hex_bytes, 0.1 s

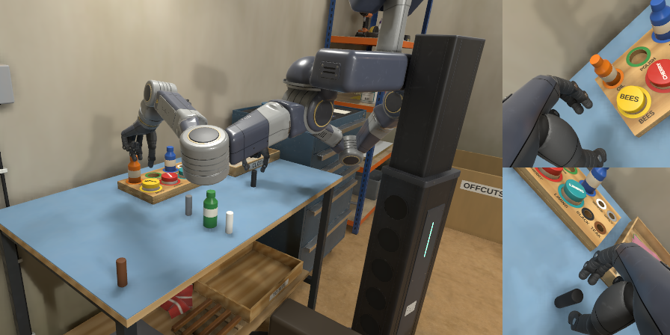R 42 427 1212, 0 100 1, -93 0 36, 44, tips 15 17 124, 23 76 126, 6 76 125, -10 40 67, -21 39 60. L -293 348 994, -1 100 0, 73 1 -68, 56, tips 15 -11 124, 24 -82 125, 7 -82 125, -10 -40 66, -21 -39 60. Base. Camera 501, 2 33 94, 100 -7 0

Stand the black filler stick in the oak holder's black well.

8038048138008008009C57FD83A7FF8007C57FC8007CA7FF8008008008008008008008008008008008006A1800800800800800800800800800800800800800800800800800800
